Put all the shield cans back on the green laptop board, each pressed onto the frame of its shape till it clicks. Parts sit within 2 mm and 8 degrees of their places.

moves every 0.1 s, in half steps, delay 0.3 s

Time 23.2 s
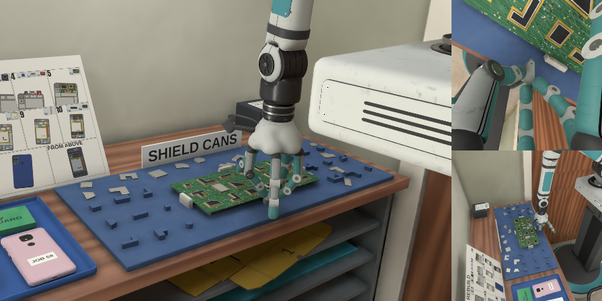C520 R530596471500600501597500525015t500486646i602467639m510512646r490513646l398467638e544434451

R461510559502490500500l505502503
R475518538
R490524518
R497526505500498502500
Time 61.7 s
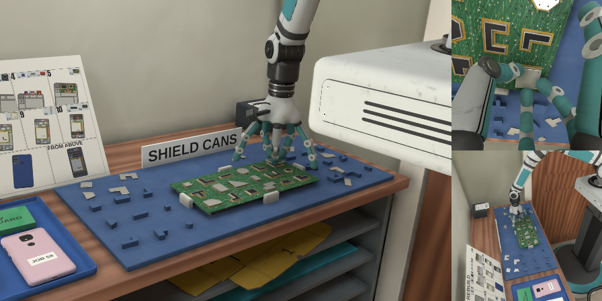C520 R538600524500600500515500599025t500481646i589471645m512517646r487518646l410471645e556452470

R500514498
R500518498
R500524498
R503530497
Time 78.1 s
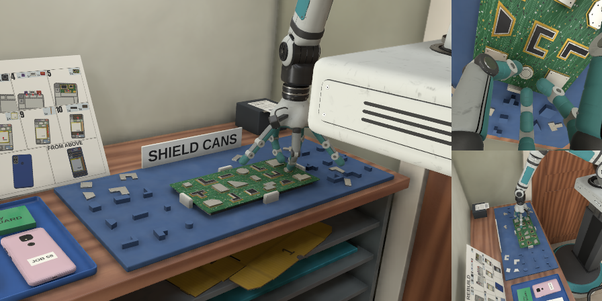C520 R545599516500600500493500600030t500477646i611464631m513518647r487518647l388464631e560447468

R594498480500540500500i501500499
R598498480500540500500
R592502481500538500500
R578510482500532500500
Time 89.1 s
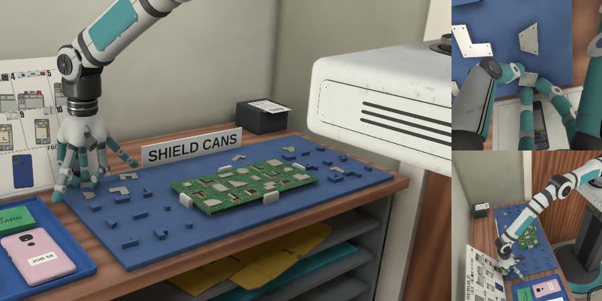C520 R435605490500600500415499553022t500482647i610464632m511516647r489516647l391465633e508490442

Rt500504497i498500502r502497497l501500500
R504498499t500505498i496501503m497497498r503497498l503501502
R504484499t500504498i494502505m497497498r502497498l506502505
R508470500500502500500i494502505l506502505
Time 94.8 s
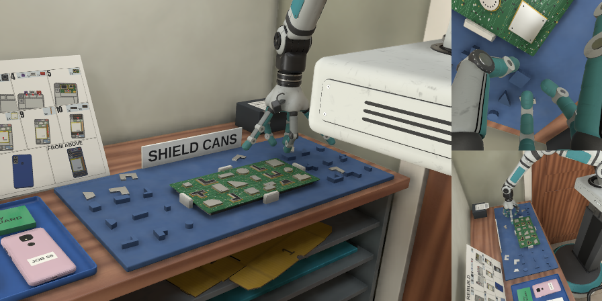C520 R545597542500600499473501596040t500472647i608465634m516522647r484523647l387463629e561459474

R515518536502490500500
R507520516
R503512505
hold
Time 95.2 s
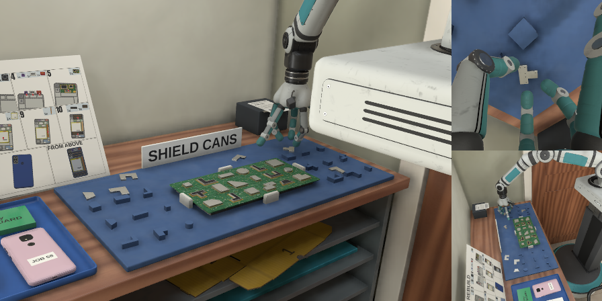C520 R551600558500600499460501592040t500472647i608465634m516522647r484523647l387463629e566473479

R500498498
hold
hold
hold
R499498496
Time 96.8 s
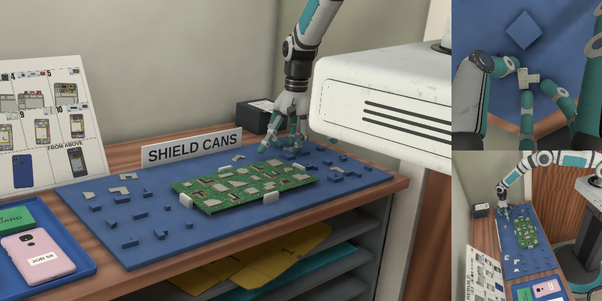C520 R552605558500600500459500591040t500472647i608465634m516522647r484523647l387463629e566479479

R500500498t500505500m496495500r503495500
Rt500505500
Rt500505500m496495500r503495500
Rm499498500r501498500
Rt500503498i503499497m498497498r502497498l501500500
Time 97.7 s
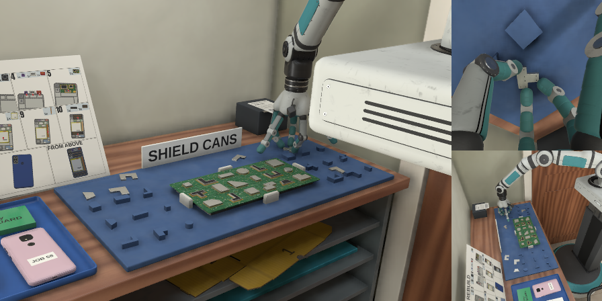C520 R552605558500600500459500591028t500478646i609464633m513517647r487518647l389463630e566479480

R483458476500480500500t500503499i494502505m498498499r502497499l505502504
R469460454500464500500i494502504l506502504
R455470435500446500500i498501501
R444484418500432500500i499500501l504501503
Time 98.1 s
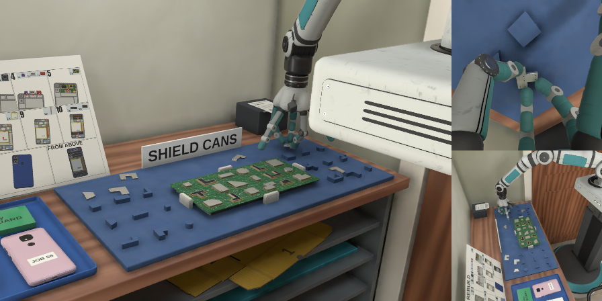C520 R551601557500600500456500590025t500479646i605466636m512515646r488517646l395466636e566476479

R438494409500424500500t500504498i496501502r503497498l505502503
R436496406500422500500t500505498m497497498r503496498l505502503
R435498406500422500500i497501502
R435498406500420500500i495502503l505502503
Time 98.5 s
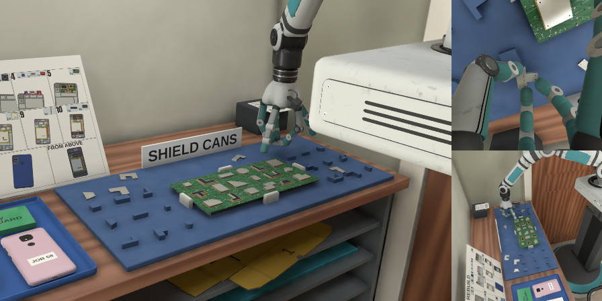C520 R541596543500600500423500563025t500479646i602467639m511515646r488517646l400467639e561462475

R436498406498420500500i495502503l505502503
R436498406498420500500i496501502l505501503
R435498406500420500500i497501501
R435498406500420502500
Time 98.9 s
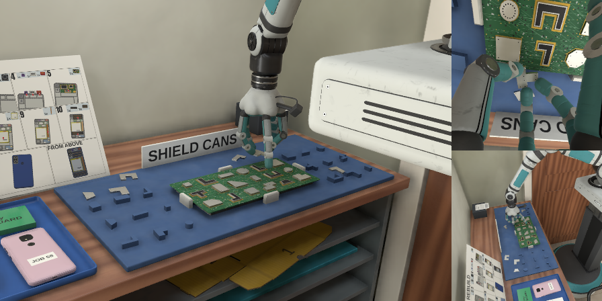C520 R528596526500600501401500517024t500479646i597468641m511515646r488517646l405469642e552452468

R436498406500422502500i497501501
R438500409498422500500
R443500414498428500500
R449500423500434500500
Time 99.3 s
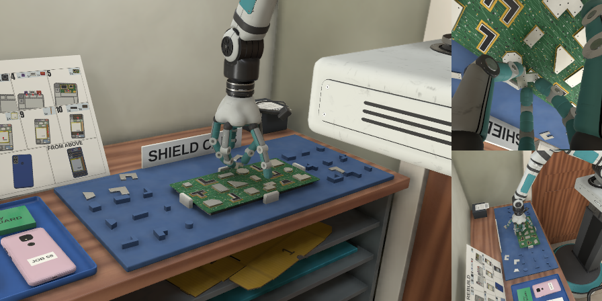C520 R512596503500600500412500452024t500479646i591470644m511515646r488517646l409470645e542446460

R457502435500446502500
R466508450500456502500
R479514467498470500500
R490516479498484500500
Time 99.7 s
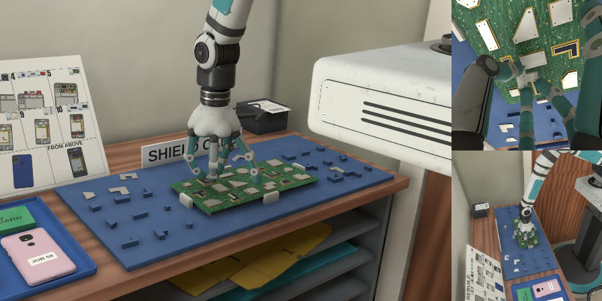C520 R500596486501600501447501415024t500479646i590471645m511515646r488517646l410470645e532444451

R498510491500494502500
hold
hold
R502498500
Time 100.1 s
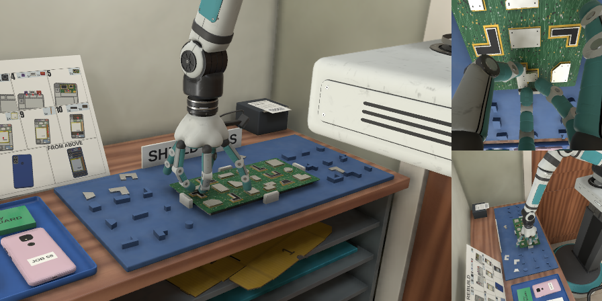C520 R495599479501600500464500407024t500479646i590471645m511515646r488517646l410470645e528445448

R502498500500500500500
hold
R502500498500502500500
R502500498500506500500
R502502498500508500500
R502506498
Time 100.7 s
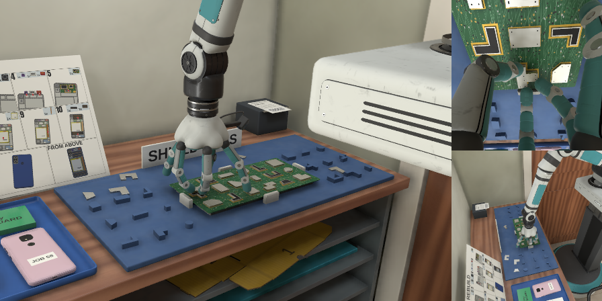C520 R495600479500600500465500406024t500479646i590471645m511515646r488517646l410470645e527445448

R502512498
R502516500
R502520500
R502528500
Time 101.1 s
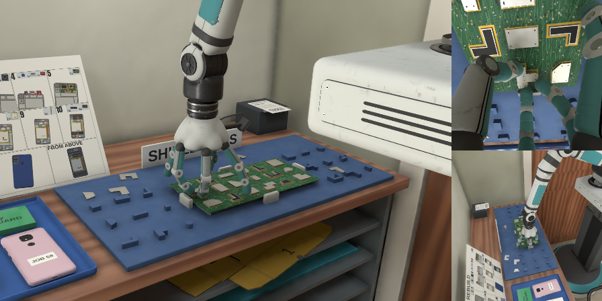C520 R495600479500600500461500408024t500479646i590471645m511515646r488517646l410470645e527446448

R502532500
hold
hold
R502514498l499500499
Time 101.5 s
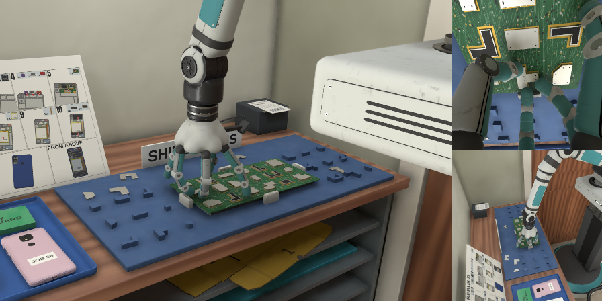C520 R495602479500600500461500408025t500479645i590471645m512515645r488517645l410470645e526447448

R502500498t500501500i506498497m499500500r501498500l494498496
R502492498t500496501i513496492m503505501r497503501l487496492
R502484498t500492501i518494489m505509501r495507501l487496492
R502470500t500491501r494507501l487496491
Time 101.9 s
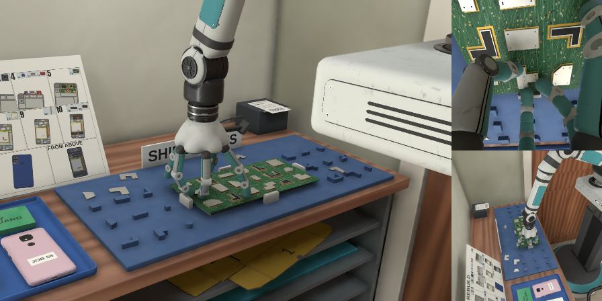C520 R495602479500600501461500408025t500479645i590471645m512515645r488517645l410470645e527447448

R502460500500502500500i511497492m504506501l488496490
R490452508500508500500i506498494
R471446518500518500500l494498495
R444454533500532500500i503499497
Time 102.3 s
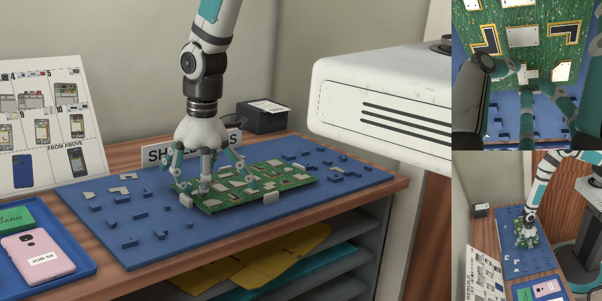C520 R495599479500600500461500408038t500472647i606465635m516522646r484522646l397466637e528445447

R423470545500544500500
R408486554500554500500
R403496559500558502500
R401504558500558502500i503499497
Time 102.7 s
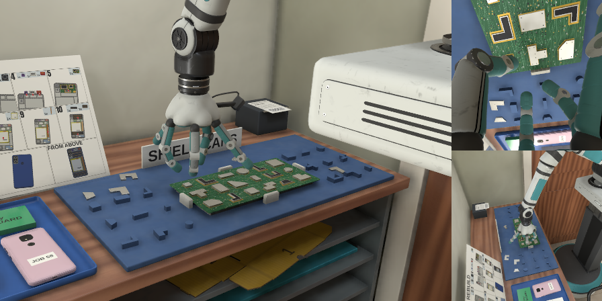C520 R489589483500600500449500414044t500470647i609464632m517524647r482524647l387463629e529440444

R406510555500558500500
R420530546502548500500
R439550536502536502500
R465560521502522502500
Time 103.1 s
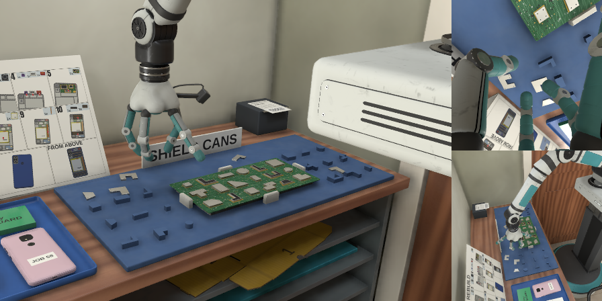C520 R468588495500600500419500442044t500470647i611464631m518524647r482524647l387463629e522453447

R485558511502510502500
R497546503
R502532500
R504516501
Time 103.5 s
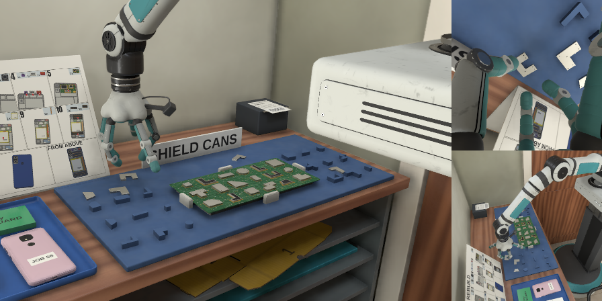C520 R454597503501600500406501467044t500470647i612464630m518524647r482524647l387463629e516473450

hold
hold
hold
hold
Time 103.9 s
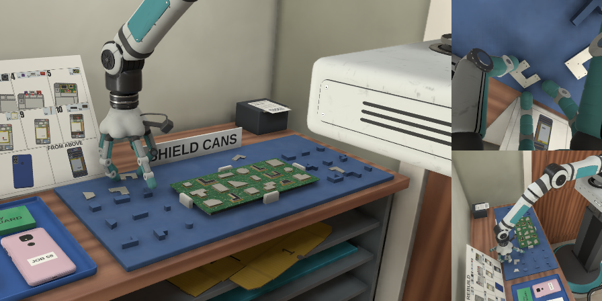C520 R453605503500600500405500468044t500470647i612464630m518524647r482524647l387463629e515480450

hold
R504498501
R506498501
hold
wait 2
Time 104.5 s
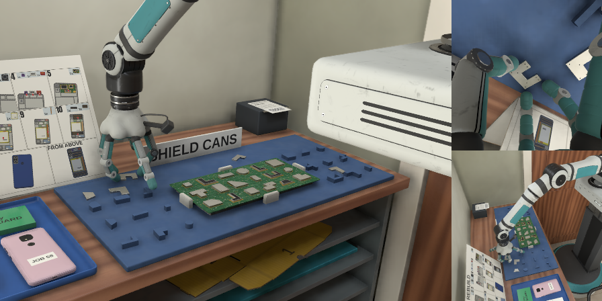C520 R454605504500600500405500468044t500470647i612464630m518524647r482524647l387463629e515480450

R500498498t500504500i501500499m498497500r503497500
R500500498t500505500m497496500r504496500
Rt500505500m497496500
Rt500505500m497496500r503495500
Rt500501499m500499499r501499499
Rt500504498i501499499m498497498r502496498l501500501
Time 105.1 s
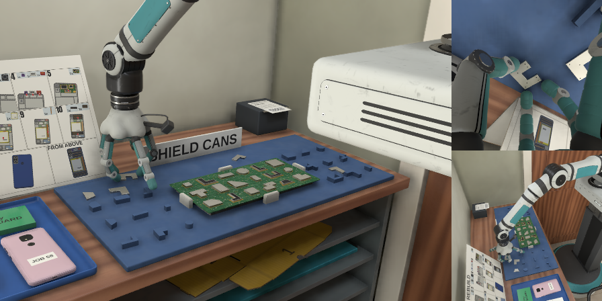C520 R454605503500600500405500468039t500473647i611464631m516523647r484522647l387463629e515480450

Rt500505497i498500501m497496498r503495497l504501504
R502496500i496501503r503496498l506502505
R504482499t500504499i495502504m498497499l507503506
R506464499500502500500t500504499i494502505r502497499l506502505
R512440501500510500500i494502505l506502505
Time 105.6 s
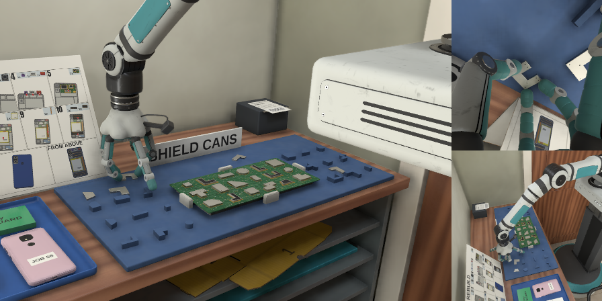C520 R454605503500600500405500468031t500477646i610464632m514519646r486519646l388463630e515480450

R524428501500522500500i494502504l506502505
R550432505500546500500i494502504l506502504
R574446506500568500500i494502504l503501502
R589468507500584500500i493502504
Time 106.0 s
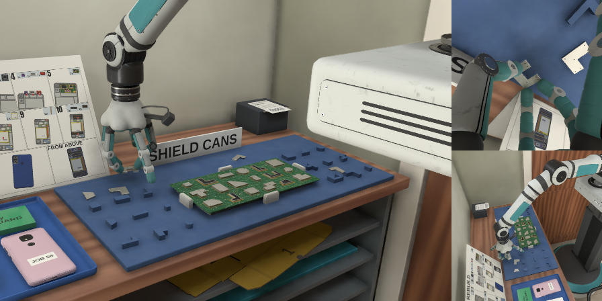C520 R455599503500600500404500470028t500478646i604466637m513518646r487518646l395466636e516474450

R593486506498590500500l503501502
R595496506498592500500
R595498506500592500500i497501502
R597498505500592500500i497501502
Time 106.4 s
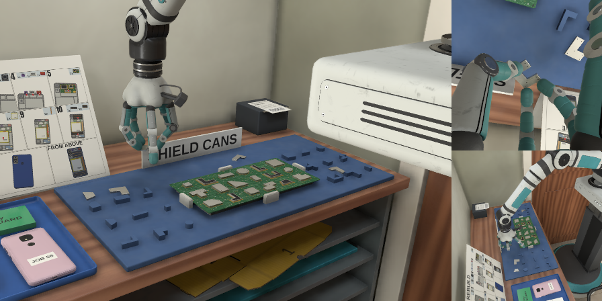C520 R468587505500600501401500516028t500478646i597468642m513518646r487518646l401468640e523457451

R597498505500592500500
R595498506500592500500i499501500
R595498506500592500500
R595498506498594500500
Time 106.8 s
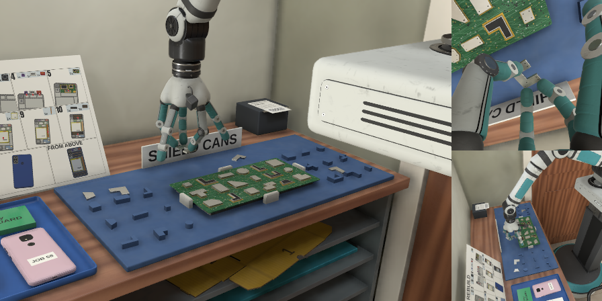C520 R488587506500600500433500574028t500478646i592470644m513518646r487518646l404469642e532448453

R595498506498594500500i498500500
R595500506500592498500
R593502506500590498500
R587510505500584500500
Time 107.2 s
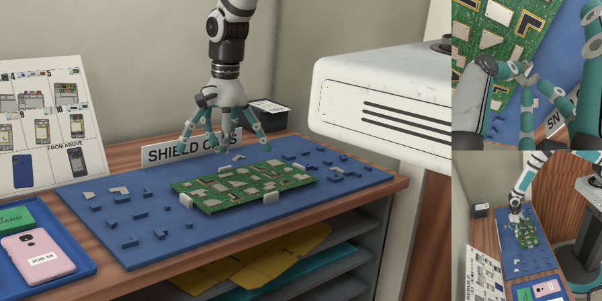C520 R508587507499600500495500600028t500478646i591471644m513518646r487518646l404469642e541442456

R577522504500574500500
R559538503500556498500
R538546502500538498500
R520544500500520500500
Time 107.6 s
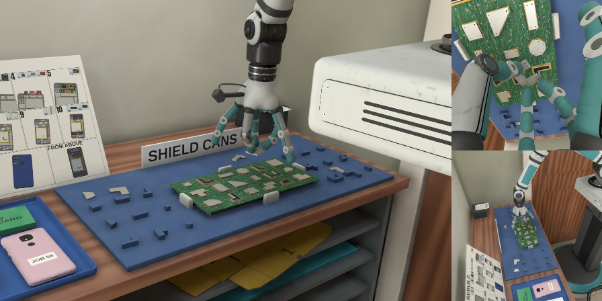C520 R527588509499600500558500582028t500478646i588471645m513518646r487518646l404469642e551439460

R508534500500508500500
R503518497
hold
hold
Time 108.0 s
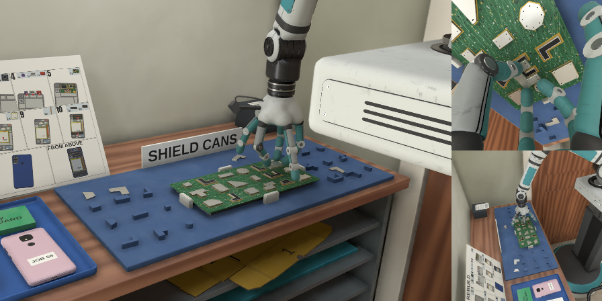C520 R536597509500600500580500560028t500478646i588471645m513518646r487518646l404469642e554445465

hold
hold
hold
R500498500
hold
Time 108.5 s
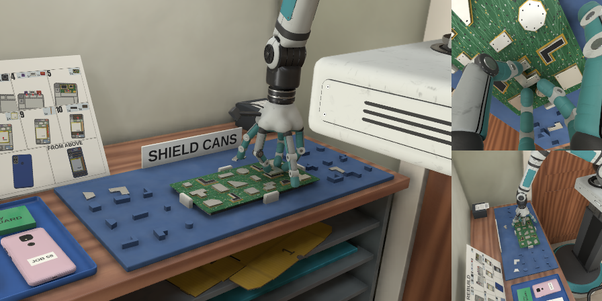C520 R536600509500600500580500559028t500478646i588471645m513518646r487518646l404469642e554446466

hold
R500498498
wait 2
R502500498
R503504497
R503506497
R500508498
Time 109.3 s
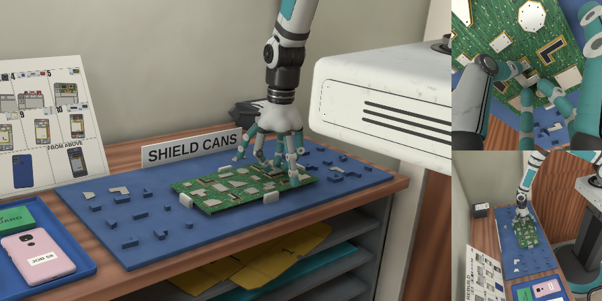C520 R536600509500600500580500559028t500478646i588471645m513518646r487518646l404469642e554446466

R500512500
R502518498
R502524498
R502532498500498500500
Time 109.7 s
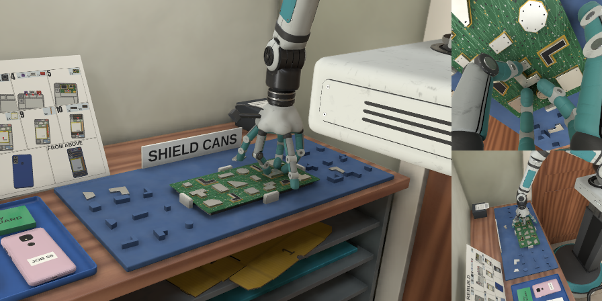C520 R536601509500600500580500559028t500478646i588471645m513518646r487518646l404469642e553447466

hold
hold
R502516498t500503499i501500500
R502502498t500501500i507498497m500499500r501499500l496499497
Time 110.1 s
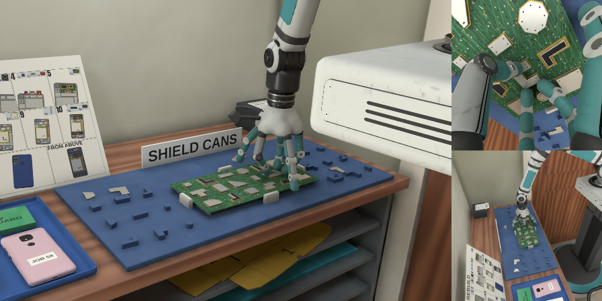C520 R536602509500600500580500560029t500478645i588471645m513519645r487518645l404469642e553449467

R500492498t500497501i517495490m502502501r499502501l489496492
R500484498t500494501i517495489m504504501r497504501l488496491
R500472500502504500500i516495489r496505501l490497492
R499466506502512500500t500496501i511496491r497503501l493498494
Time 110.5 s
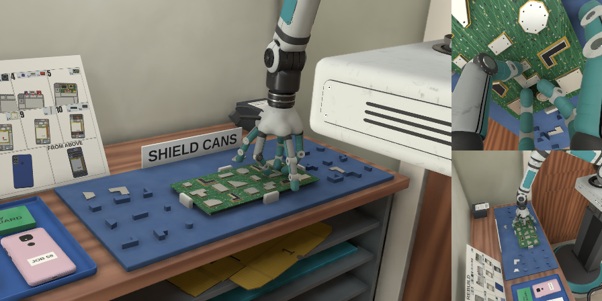C520 R536602509500600500580500560029t500478645i590470644m513518645r487518646l403469642e553448466

R488468520500530500500i506498495r499502500l494498495
R478476536500548500500i503499497
R469486550500564500500
R463492559500578500500
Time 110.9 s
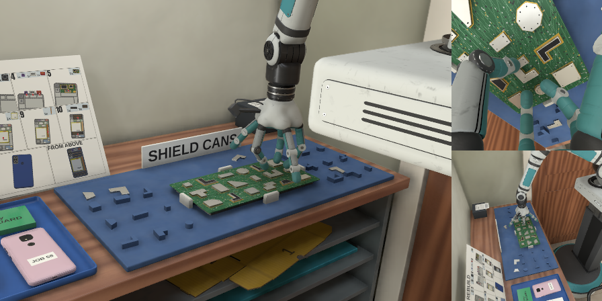C520 R536597510500600500582500557039t500473646i610464632m516522646r484522647l391465633e554445465

R457496564500586500500
R456498568500588500500
R462504563500584500500
R465512556502576500500
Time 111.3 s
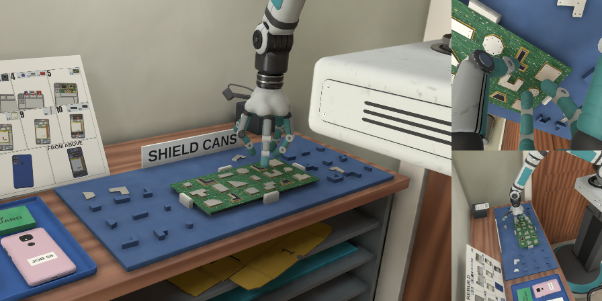C520 R529594520500600500599500516040t500472647i612463629m517522646r484523646l388464630e552448466

R472522545502560500500
R478530534502546500500
R488532520502528500500
R494528507502512502500
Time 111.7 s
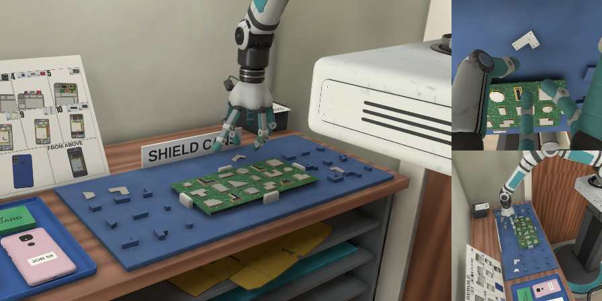C520 R521595534500600500590499456040t500472647i612463629m517522646r484523646l388464630e549458469

R500516500
hold
R502498498500500500500
hold
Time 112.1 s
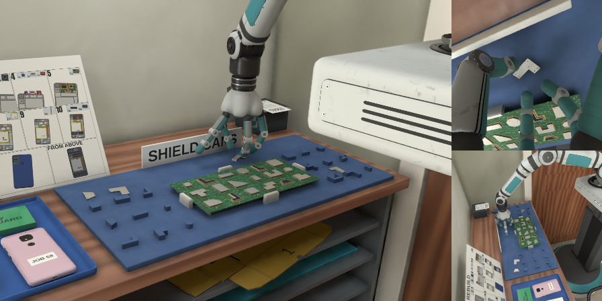C520 R517602539500600500577500436040t500472647i612463629m517522646r484523646l388464630e547468472

hold
R500502498t500502500m499499500r501499500
Rt500505500m497497500r503496500
R500504498
R500506498t500505500m497497500r503496500
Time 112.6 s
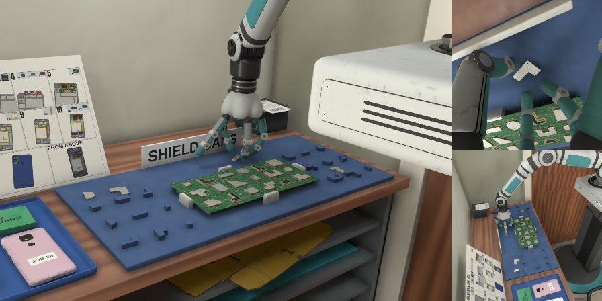C520 R517602539500600500577500436040t500472647i612463629m517522646r484523646l388464630e547468472

R500508498t500501500m500499500r500499500
R500506498t500501500i499500501m500499500r500499500l500500499
R502504498t500501500i501500500m500499500r501499500l499500499
Rr501499500
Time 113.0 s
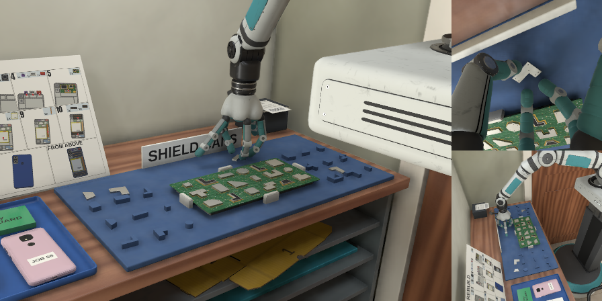C520 R517604539500600500577500436032t500477647i612463629m514520646r486519647l388464630e547470472

Ri499501501l498499498
Ri499500500r501499500l497499497
Rt500502499m499499499
R500498498t500501500i501499499m499500500
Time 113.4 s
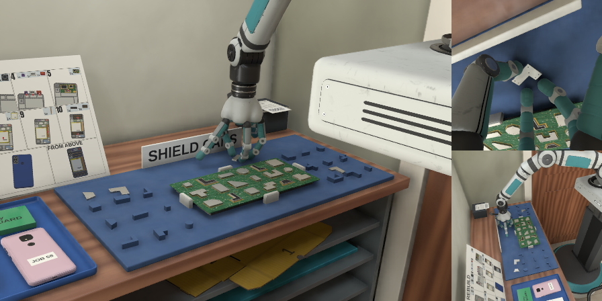C520 R517605539500600500577500436029t500479647i613463629m514518646r487518647l390464632e547471472

R500500498t500504500m497497500r502496500
Rt500504501i501500500m496494501r503496500
Rt500504500m494491500r503496500
Rt500505500m497496500r503495500
Rt500501500m500500499r503496500
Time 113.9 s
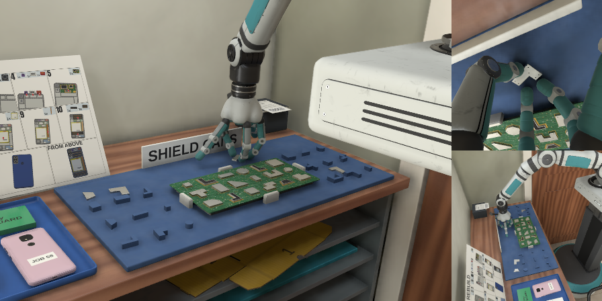C520 R517605539500600500577500436024t500481646i613463629m512517646r488516647l390464632e547471472

Rt500502499m498497498r501499499
Rt500505497i498501502m496494497r502498498l499500499
Ri495502504r502498497l502501502
R502496498t500505497i494502506m496493497l504501503
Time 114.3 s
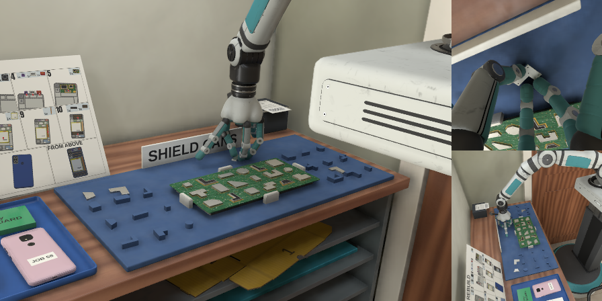C520 R517605539500600500577500436016t500484647i613463629m510515647r492512647l390464632e547471472

R502484498t500504497i494502505r501498498l504501504
R500468498t500505497i494502505m497494497l505502504
R500444498i494502505l506502505
R501432494500494500500i494502505
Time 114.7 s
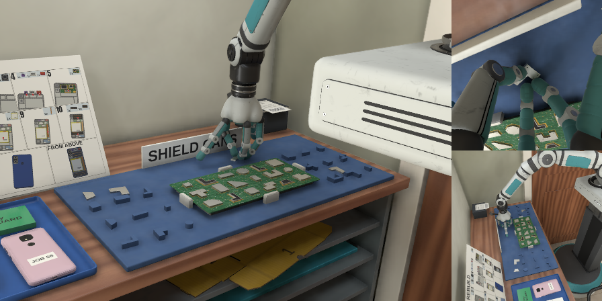C520 R517605539500600500577500436011t500486646i608465633m508513647r493510644l393465634e547471472

R500434482500466500500i494502504
R497450465500434500500i497501502
R498468454500416500500
R498482453500410498500i497501502l501500501
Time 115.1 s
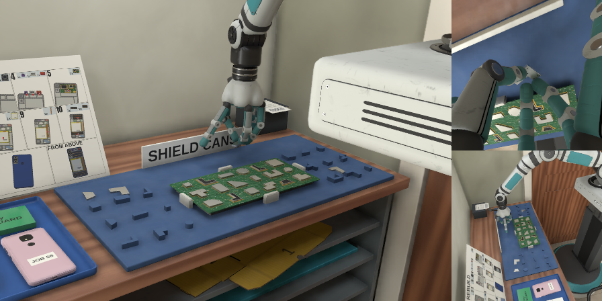C520 R517593538500600500580501440011t500486645i602467639m507513647r493509643l399467639e548462470

R498492451500406498500
R497496450498406500500
R498498451498406500500
R498498453500406500500
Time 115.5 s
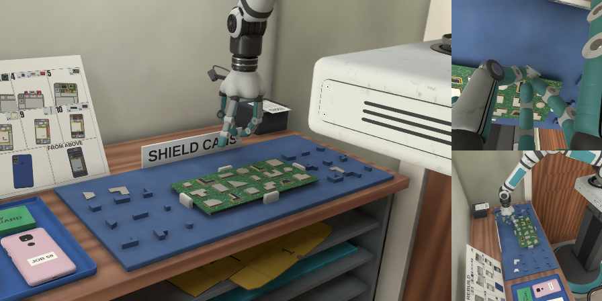C520 R517587529500600501600500497011t500486645i598468641m507513647r493509643l400467640e548452466

R498498453500406500500
R496496452498406502500
R498498451498406500500
R498498451500406500500
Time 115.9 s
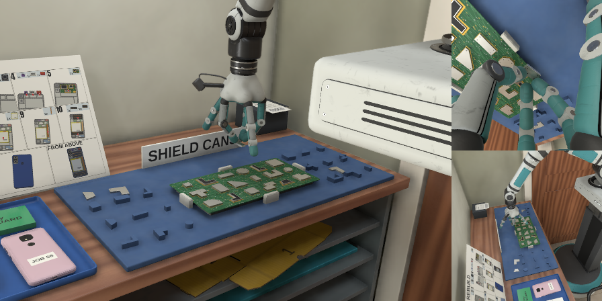C520 R516587519500600501578499562011t500486645i596469642m507513647r493509643l402468641e546446462

R497500450500406500500
R496498452498406500500
R498498453498406500500
R498498453500406502500
